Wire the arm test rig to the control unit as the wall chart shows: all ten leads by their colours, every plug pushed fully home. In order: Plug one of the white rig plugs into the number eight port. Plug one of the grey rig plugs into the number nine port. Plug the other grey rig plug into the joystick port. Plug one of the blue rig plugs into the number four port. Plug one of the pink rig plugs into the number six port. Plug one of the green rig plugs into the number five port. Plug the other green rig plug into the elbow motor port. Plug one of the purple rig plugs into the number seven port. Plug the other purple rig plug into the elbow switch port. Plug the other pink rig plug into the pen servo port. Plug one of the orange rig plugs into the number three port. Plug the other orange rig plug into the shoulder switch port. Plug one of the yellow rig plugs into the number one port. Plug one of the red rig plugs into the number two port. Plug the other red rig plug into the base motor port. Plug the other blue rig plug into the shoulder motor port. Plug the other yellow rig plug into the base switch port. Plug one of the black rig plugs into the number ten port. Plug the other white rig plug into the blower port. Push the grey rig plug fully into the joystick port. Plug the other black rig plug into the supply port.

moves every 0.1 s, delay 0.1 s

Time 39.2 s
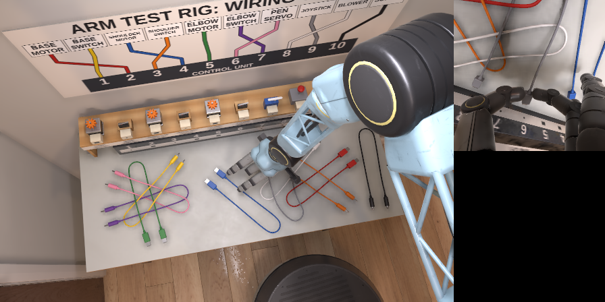C573 R528776327483598514424496435011t500481658i530603673m500515660r470599674e554596303

R490510471500484500500t500511494i500497501m500483490r500496502e488508498
R493517481500490500500t500512493m500481489r500497501e489516502
R497520490499495500500t500513493i500498500m500480488e492519505
R499518496499498500500t500510494i500498501m500485491
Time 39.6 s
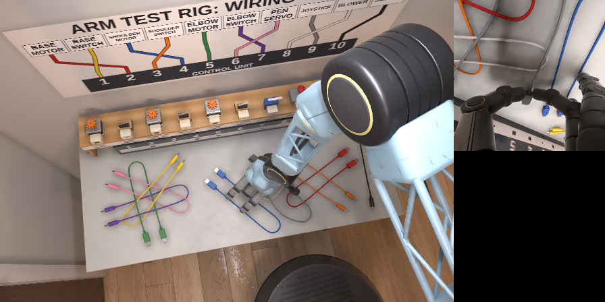C573 R523782316481598510440496420011t500481658i530599674m500515660r470594676e548599302

R500510498500499500500t500503498i500500501m500494497r500501500
Rt500499500i500498501m500501500
R500504497i500499501r500501500
R499502497t500499500m500501500
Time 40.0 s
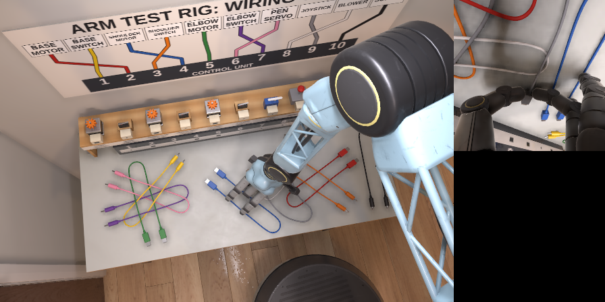C573 R523784316479598507441493420012t500481658i530601673m500515660r470595676e551602305

R500495498t500498500i500499501m500502500
R500487499t500496500m500503500
R501480500t500493500i500507496m500507500r500509495
R504479504501502499500t500493500i500514491m500508500r500517490
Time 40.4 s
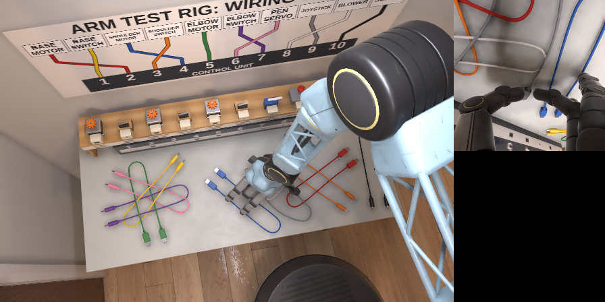C573 R523780315480598508441495420017t500478658i530600674m500518660r470596676e550599303

R514486515499506499500i500519487r500522486
R523495524498509499500m500504500r500517488
R526500529497510499500i500510492r500512491
R527501530497511499500i500506495
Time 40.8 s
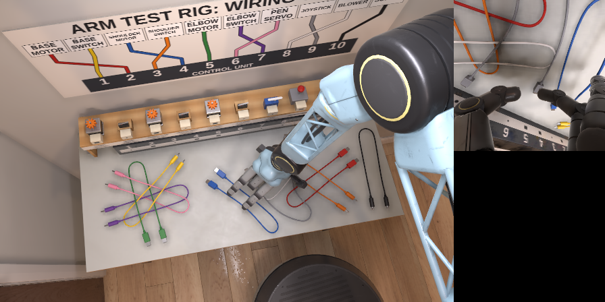C573 R530775323482598509433495426030t500472657i530619662m500525660r470619662e557594304

R527501530497511499500i500504496r500504497
R528501531497510499500
R528501530497510499500
R527501529497511499500i500501499
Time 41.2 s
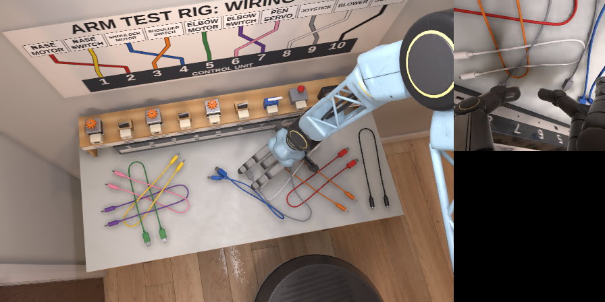C573 R542776336485599507422493438031t500472658i530623658m500526660r470624657e573596310

R522501524498509499500
R516501518498506500500
R509501509499504500500
R503500503
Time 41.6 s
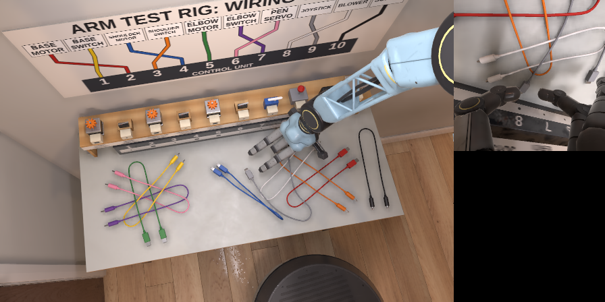C573 R551776345487599505415491448031t500472658i530624657m500526660r470624658e585599314

hold
hold
R500503502501506501500t500502500m500498500
R499507504503514502500m500497499
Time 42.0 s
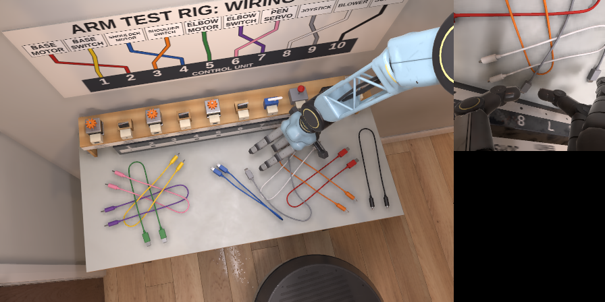C573 R551776346487599505414491449031t500472658i530624657m500526660r470624658e585599314

R498511505504519502500t500505498i500497503m500491496r500498502
R497512505505521502500t500502500i500501500m500498500r500501499
R499513505504517501500t500501500i500500501m500499500r500500499
R499513503503511500500t500504498i500495504m500494498r500498502
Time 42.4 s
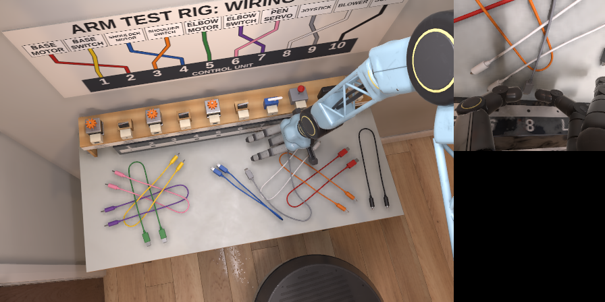C573 R550781348486598514404490475022t500475657i530624657m500520659r470623658e578601314

R496511501502505500500t500501500i500500499m500501501r500502498
R492509499t500502500i500502498m500497500r500503497
R487505499t500500501i500509492m500504502r500505496
R483501499t500500501i500508493r500505496
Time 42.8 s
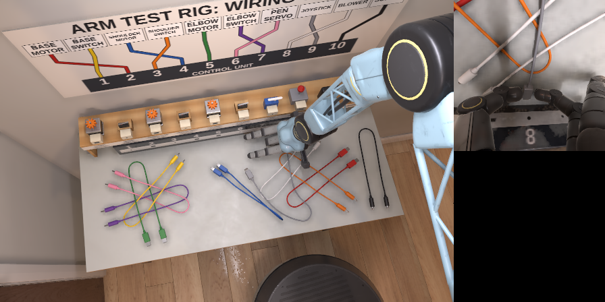C573 R548786348487598517402491482018t500477657i530619662m500518659r470621660e571606314

R480500499i500505496r500504497
R480500499i500501499
R480500499
R482499499t500498500m500502500
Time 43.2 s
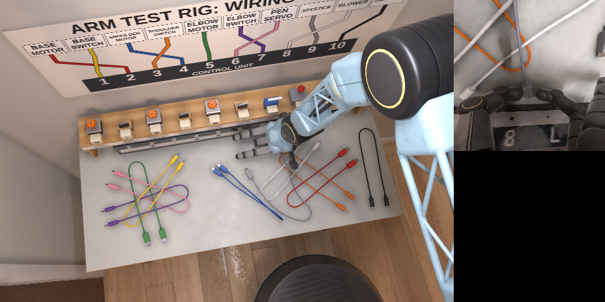C573 R539786348487598517402491482022t500476658i530625657m500521660r470624657e564607312

R484496499t500496500m500504500
R488491500
R494485500
R501480500500501500500
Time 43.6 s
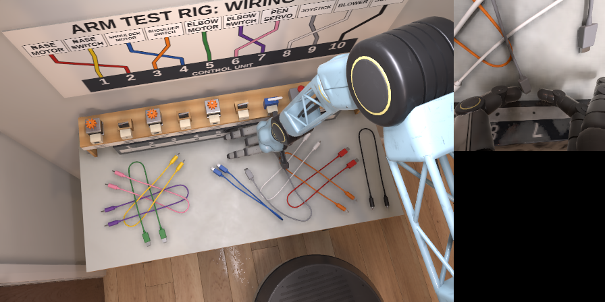C573 R533783348487598518402491481028t500473658i530625657m500525660r470625657e558605310

R511481498500503500500
R521484496500505500500
R531491494499508500500
R539498493499511501500
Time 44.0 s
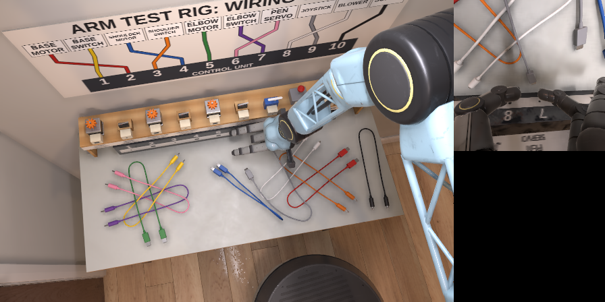C573 R539776347488598518401491487029t500473658i530625657m500525660r470625657e561598308

R543502492500512501500
R543501492500511500500
R543501492500511500500e526497506
R542501492500511500500e528498506
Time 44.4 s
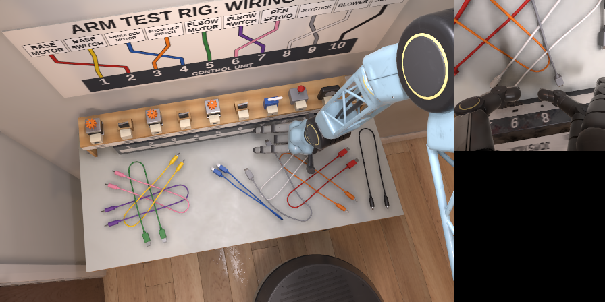C573 R558776343491598520401490505029t500473658i530625657m500525660r470625657e571595310

R537501493500510500500e523499505
R527500495500508500500
R514500497
hold
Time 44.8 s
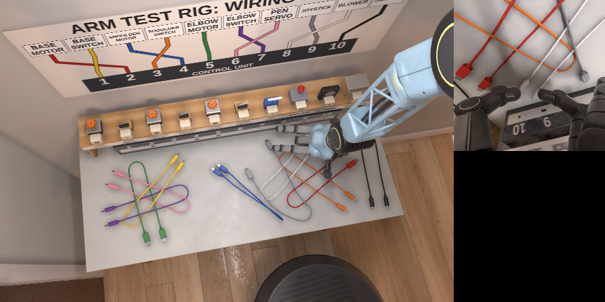C573 R572776341493597521402489518029t500473658i530625657m500525660r470625657e582595312

hold
hold
R500488500
R497475500500499500500
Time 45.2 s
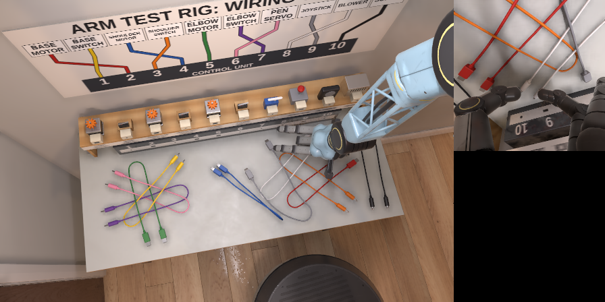C573 R572776340493598521402490518029t500473658i530625657m500525660r470625657e582595312

R486470500500494500500
R474473501500488499500
R460484502500481499500
R450495501499477500500
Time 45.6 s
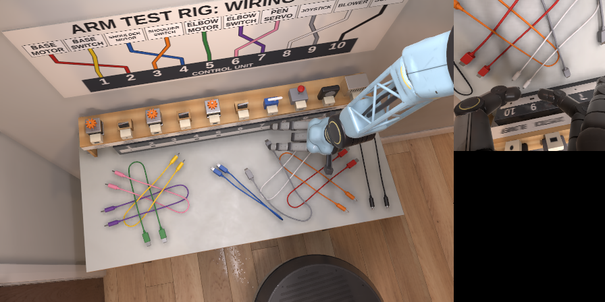C573 R564764341491598520401490505029t500473658i530625657m500525660r470625657e580584306

R448501501499476500500
R451503502500477500500
R461513501500482500500
R475524500500488500500
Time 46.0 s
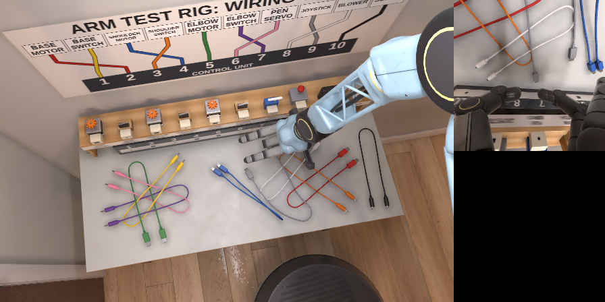C573 R542765341486598516405491470029t500473658i530625657m500525660r470625657e572586305

R488528501500493501500
R496524500
R500513499
R500504499
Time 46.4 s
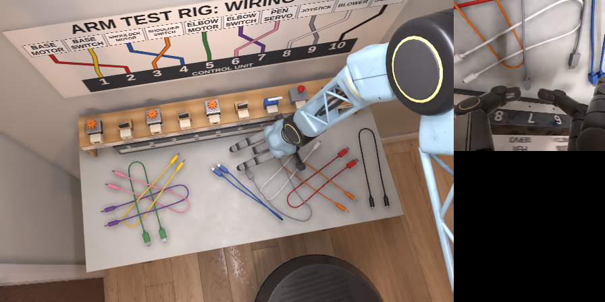C573 R537776341484598514408490462029t500473658i530625657m500525660r470625657e568596309

R500500500
hold
hold
hold
R500510502t500502500
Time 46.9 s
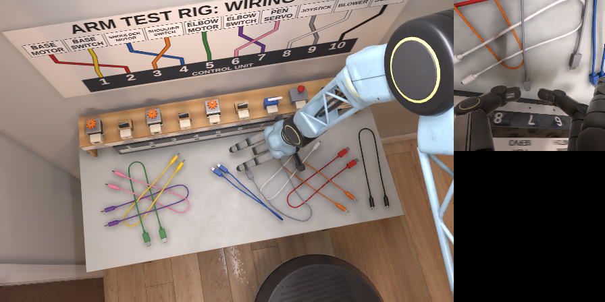C573 R537776341484598514408490462029t500473658i530625657m500525660r470625657e568597310

R499519504500501499500t500504499i500498501m500496499r500498502
R499521504t500503500i500499500m500499500r500500501
R498516501501500500500t500500501i500501499
R496511498t500504498i500498502m500493497r500497502
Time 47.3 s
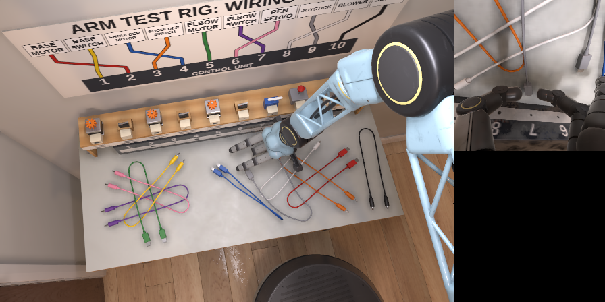C573 R537782343485598514408491463025t500475657i530623658m500523659r470624657e566603311

R492507496t500509496i500495504m500485493r500494505
R487503494t500500501i500501499m500501501r500502498
R484500492t500498502m500505504r500505496
R484499491t500496502i500504497m500507504r500505496
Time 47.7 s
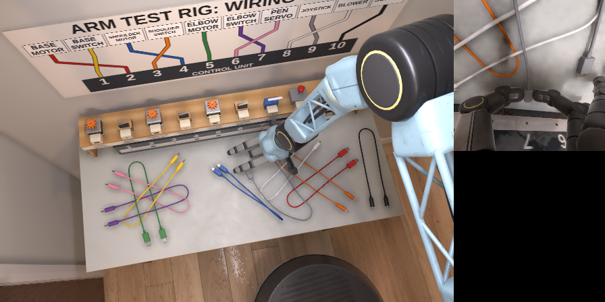C573 R533786341484598515408491463013t500479656i530621660m500516656r470617663e561606311

R485496493t500496500m500504501r500505496
R492488496t500496500m500504500
R499481499
R505478500500501500500t500498500r500502498
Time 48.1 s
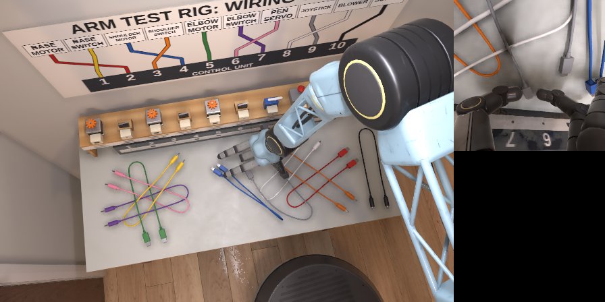C573 R528783338485598515408491463026t500475658i530625657m500523660r470623659e556604308

R511480501499504500500
R524488501499509500500
R536496502500513500500r500503497
R542501501500515500500
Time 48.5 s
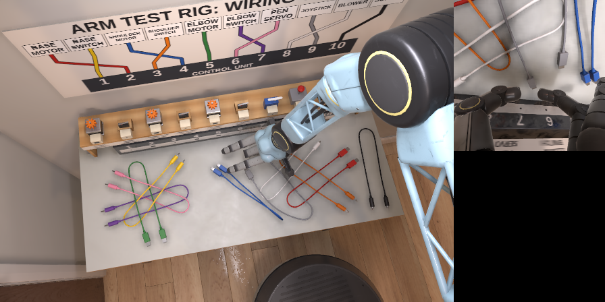C573 R533775339486598516405491469029t500473657i530625657m500525660r470622659e560596306

R542501502500515501500
R543501502500515500500e527498508
R543501502500515500500e526499507
R542501501500515500500
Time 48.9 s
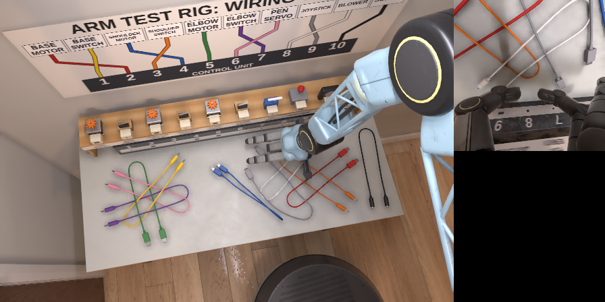C573 R552776339489598519401490492029t500473657i530625657m500525660r470622659e570595309

R540500501500515500500
R534500501500512500500
R526501502500509500500
R514501501500505500500
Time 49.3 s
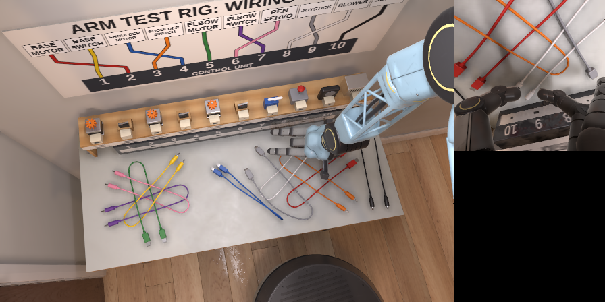C573 R569776340492598521401490513029t500473657i530625657m500525660r470622659e580594311

hold
hold
hold
R501508503500502500500
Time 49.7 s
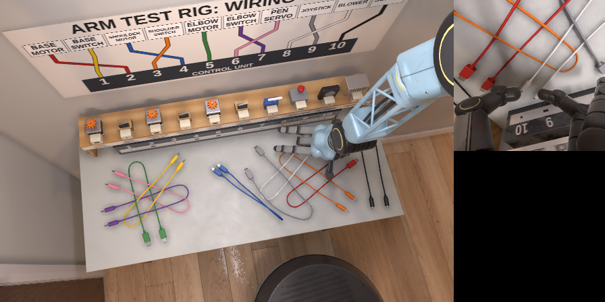C573 R572776340493598521402489517029t500473657i530625657m500525660r470622659e583595312

R502516506500503500500t500502500m500499500r500503498
R501519507500503499500i500499501m500498499r500502498
R501517505500502500500t500504498i500495504m500493497r500499501
R500513501500501500500t500500501i500499500m500499500r500501499
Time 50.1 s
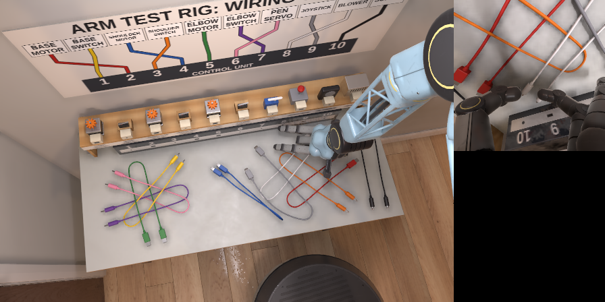C573 R573782342494598521403490521027t500474657i530625657m500524660r470623658e581600314

R501510500t500503499i500498502m500495499r500497502
Rt500500501i500503497m500502502r500501499
Rr500505496
Rt500500501m500500501r500505495
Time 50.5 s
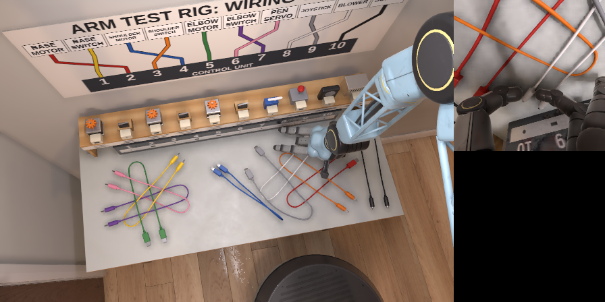C573 R573786343495598521403490522021t500476657i530623659m500520659r470619662e581604316

R500501500t500504501m500496501r500503497
Rm500495500
Rt500504500m500495500
Rt500503501m500495500
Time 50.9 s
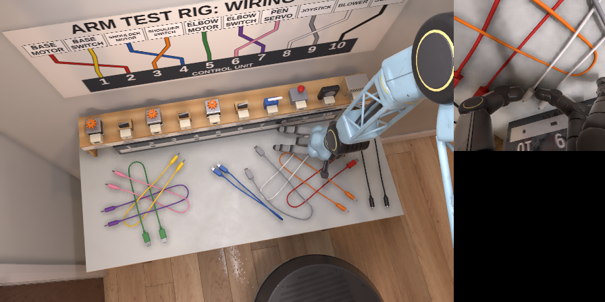C573 R573786343495598521403490522017t500478657i530624657m500519660r470625657e581604316

Rt500503500m500495500
Rt500503500m500500499
Rt500503498i500499501m500493496r500497503
Rt500507495i500497503m500486491r500493506
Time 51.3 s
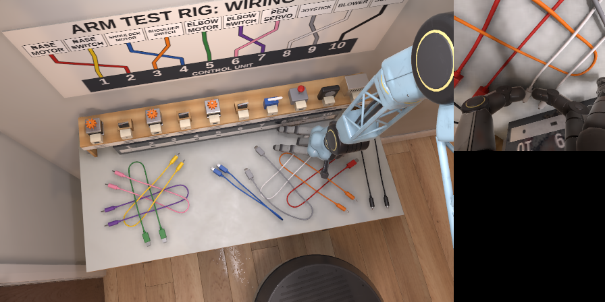C573 R573786343495598521403490522010t500481658i530624657m500515660r470625656e580604316

Rt500511493i500494505m500480488r500493506
Ri500492506m500483490r500492506
Rt500509495i500492506m500486493r500492506
R500499500t500506498i500492506m500491497r500492506
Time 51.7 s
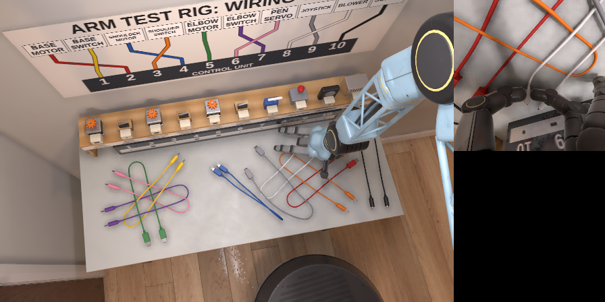C573 R573786343495598521403490522005t500483656i530619661m500511658r470617663e581604316

R500496500t500505498i500492505m500493498r500492505
R500493500i500492505m500493497r500492505
R500486500i500492505r500492505
R500482500t500507497i500493504m500491496r500492505
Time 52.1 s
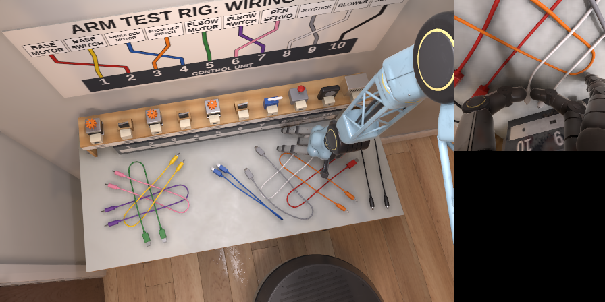C573 R573785343495598521403490522005t500483657i530609668m500511659r470607670e581603315

R500487500i500493504r500493504
Ri500494504r500496502
Ri500495503
Ri500494503r500498500
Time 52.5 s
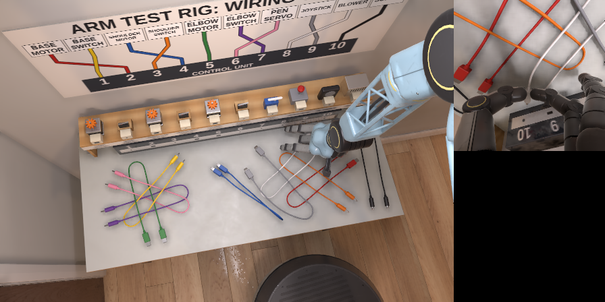C573 R573780343495598521403490522005t500483658i530600673m500511660r470599675e581598313

R500499500
R499490500500498500500r500497501
R496477499500496500500
R488465496499492500500
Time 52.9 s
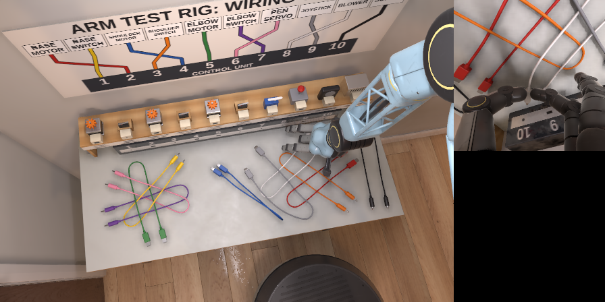C573 R573778343494598521403490521005t500483658i530595676m500511660r470596675e581597313

R479458493498486500500
R467471490497480500500t500507496m500489495
R457493488497476501500t500509495m500487493
R460515494497478501500t500510494m500485491
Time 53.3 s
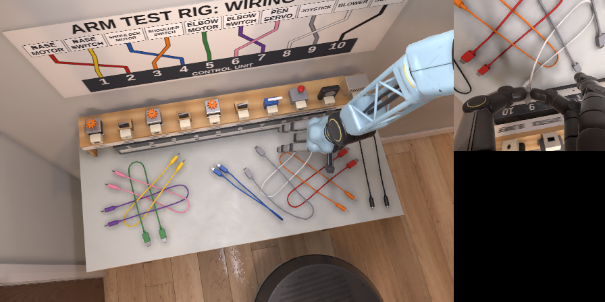C573 R564764340490598517400490501005t500483658i530595676m500511660r470595676e581583305

R471528505498482500500t500512493m500482490
R483530513499488500500t500513492m500480488
R490527516500492501500t500514491m500479487
R494520517
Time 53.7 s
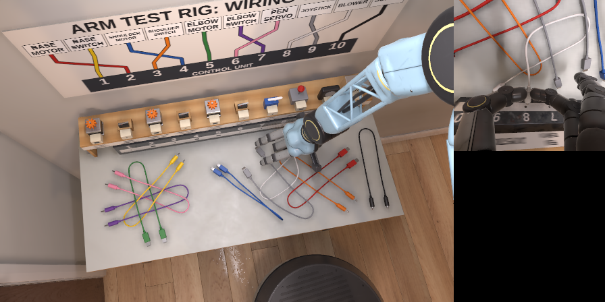C573 R550773341487598511404490474004t500484658i530595676m500511660r470595676e577593310

R497513516501498501500
R498506511m500480487
R499502504500500500500t500512492m500482489r500499500
R500500500t500509495i500498501m500487493r500497501
